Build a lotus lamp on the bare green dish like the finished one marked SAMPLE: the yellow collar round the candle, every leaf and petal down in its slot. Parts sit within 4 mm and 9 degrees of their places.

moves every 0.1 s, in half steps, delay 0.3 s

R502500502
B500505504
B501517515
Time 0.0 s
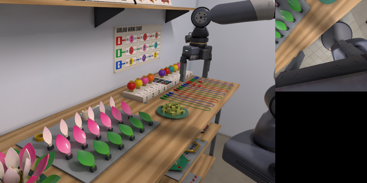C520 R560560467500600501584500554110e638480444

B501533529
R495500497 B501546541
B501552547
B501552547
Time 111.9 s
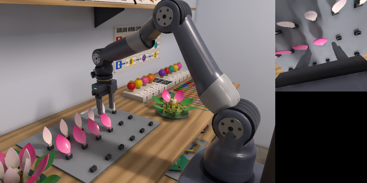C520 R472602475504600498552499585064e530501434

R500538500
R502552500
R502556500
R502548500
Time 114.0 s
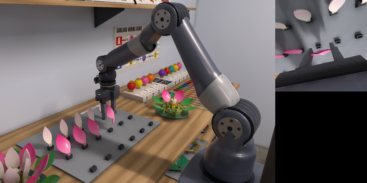C520 R478607480504600498549500587051e532502438

R593482580500478500500
R593488580502478500500
R593492580502478502500
R593496580502478502500
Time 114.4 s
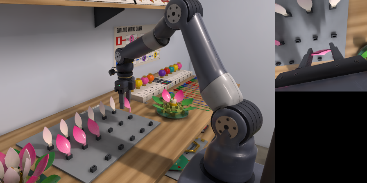C520 R496602497502600499535501593051e543499444

R591500580502478502500
R591506578502478500500
R586512573500480500500
R573522561500486500500
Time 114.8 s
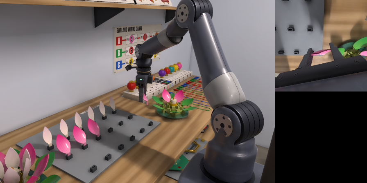C520 R516601514501600500519500598051e552500451

R554526545502492502500
R529526525502496500500
R512522508
R502512502
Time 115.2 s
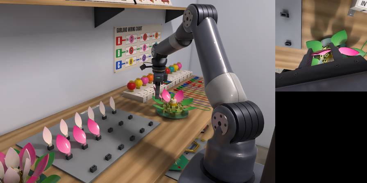C520 R533604529501600500507500600051e558505460

hold
hold
hold
hold
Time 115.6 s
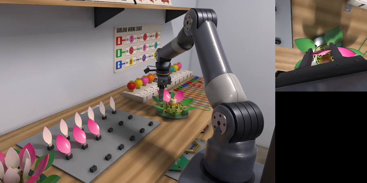C520 R536608532501600500505500600051e558507462

R500500498
R499500496
hold
R500498498
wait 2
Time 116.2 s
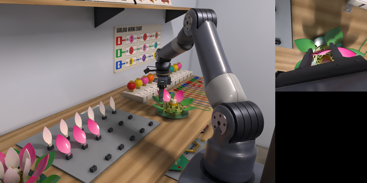C520 R536608531501600500506500600051e558507462

hold
R500500498
R497504496500500498500
R497506496
R500508498
R502510500
R502510500
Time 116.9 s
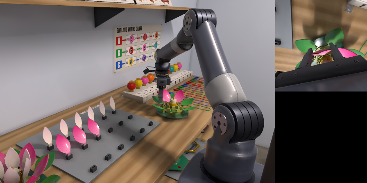C520 R535609531502600500506500600051e557507462

R500510498
R500510498
R500510498
R502510498
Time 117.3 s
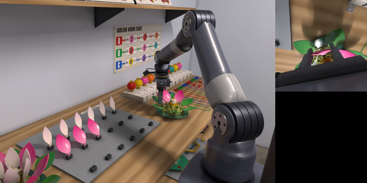C520 R535612531502600500506500600051e557508463

hold
hold
hold
R502498500500500500510
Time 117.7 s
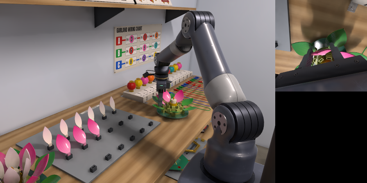C520 R535614531502600500506500600051e557509464

hold
hold
hold
R500496498
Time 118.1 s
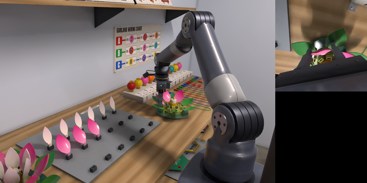C520 R535614531502600500506500600061e557509464

R500486498
R500468498
R497440496
R490420490502502500500
R462420463502506500500
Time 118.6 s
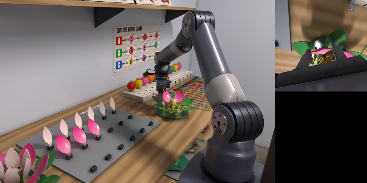C520 R535611531502600500506500600061e557508462

R434436433500510498503
R419454418498516498500
R414472413498518500500
R411484409500518500500
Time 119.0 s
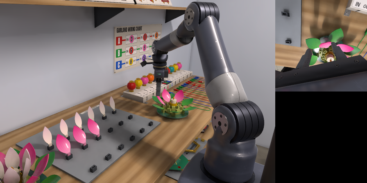C520 R527595523503600501510499600064e556500453

R409490408500520498500
R411494409500520498500
R411498411498518500500
R409502412498518500500
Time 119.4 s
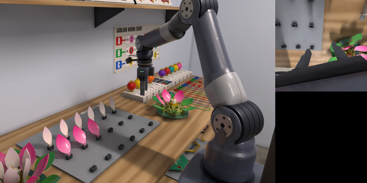C520 R508590504504600501524499597064e549495441

R409506410498520500500
R409510410500520500500
R411514411500518500500
R414520413498518500500
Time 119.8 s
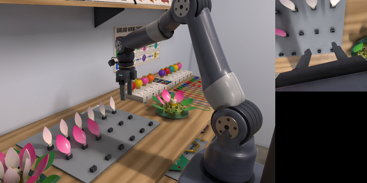C520 R488591485504600500538499593064e541495434

R419526418498516500500
R432530432500512500500
R449532449500508502500
R472528473
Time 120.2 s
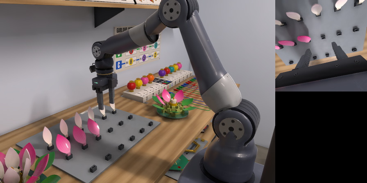C520 R469595466505600499550499587064e531498428

R489524488
hold
R502502500
hold
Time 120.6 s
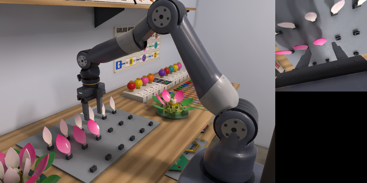C520 R461602458504600499553499585064e525502427

hold
hold
hold
R504498501
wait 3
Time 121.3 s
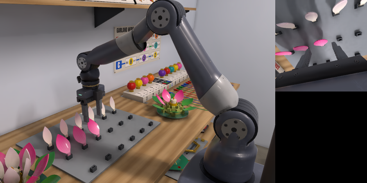C520 R461602458504600499553499585064e525502427

R502508500
R504520499
R504538499
R502550500
R502552500
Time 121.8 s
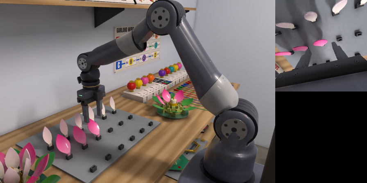C520 R461605458504600499553499585064e524503427

R502546500
R502534500
R502520500498500500482
hold
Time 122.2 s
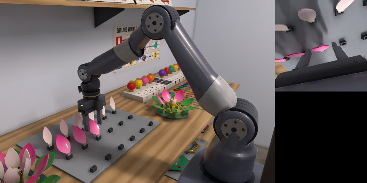C520 R461615458504600499553499585064e520507429

R502500500
hold
hold
R502494500
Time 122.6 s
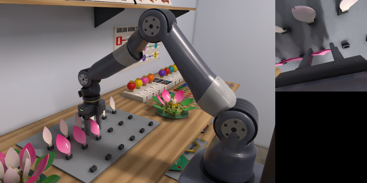C520 R461618458504600498553500585051e519508430

R502488500
R502476500
R504468501
R518460511500502500500
R535458522500508500500
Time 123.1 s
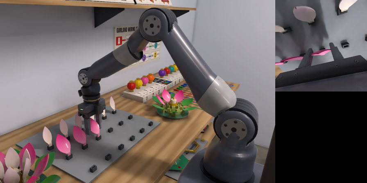C520 R461616458504600498553500585051e520507429

R556458536500522500500
R572462545500538500500
R581466551500552500500
R584472553502560500500
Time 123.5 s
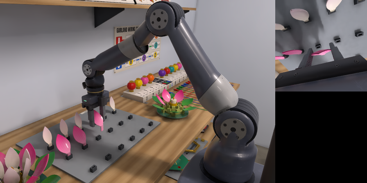C520 R468607463504600498559500580051e527501430

R584476553502562500500
R583478551502564498500
R582478553500566498500
R582480553500564500500
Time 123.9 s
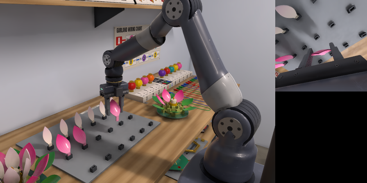C520 R486601474502600497588500548051e539495432

R584484553502564500500
R584484555502564500500
R582486553502564500500
R584488553502564498500
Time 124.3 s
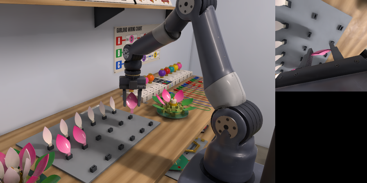C520 R504597486500600497600500501051e549492434

R584490555502564498500
R584490557502564500500
R584492555502564500500
R584494553502564498500
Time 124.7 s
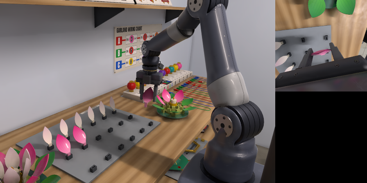C520 R522595498499600498589500454051e557490437

R584498555502564498500
R584500555502564498500
R584504555502564498500
R584508555502564498500
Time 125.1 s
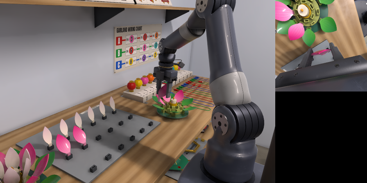C520 R540593510498600499556500417051e564491442

R584518555502558500500
R582528553502552500500
R567544542500536498500
R544552528500518498500
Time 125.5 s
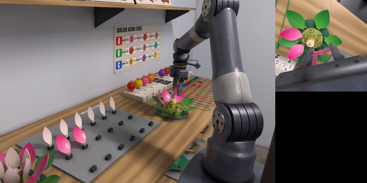C520 R558596522499600500513500401051e570495450

R523546514502508500500
R507530503502502500500
R500514498
hold
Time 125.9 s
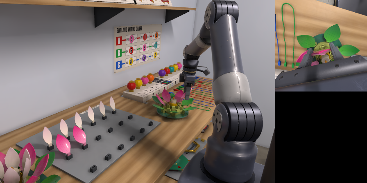C520 R569606529499600500494500400051e574501458

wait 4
R499498496
hold
hold
R500500500
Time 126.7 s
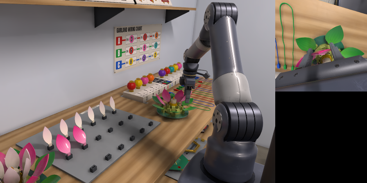C520 R569608529499600501494501400051e574501459

hold
hold
R502502498500500502500
R504506497499500504500
R504510499
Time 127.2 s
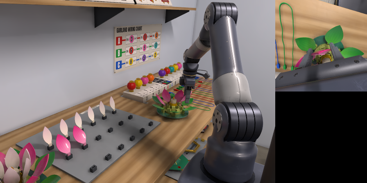C520 R569608529499600501494501400051e574501459

R502510500
R500510498
R500510498
R500510498
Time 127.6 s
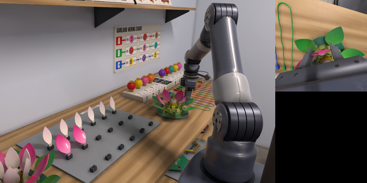C520 R570610529497600500494500400051e575502460

R500514498
R498498500
hold
hold
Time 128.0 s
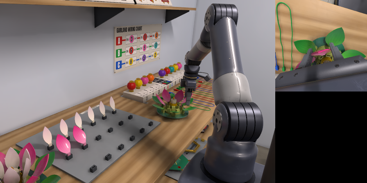C520 R570611529498600500495500400051e575503461

hold
hold
hold
R500492500500502500500
R500486498
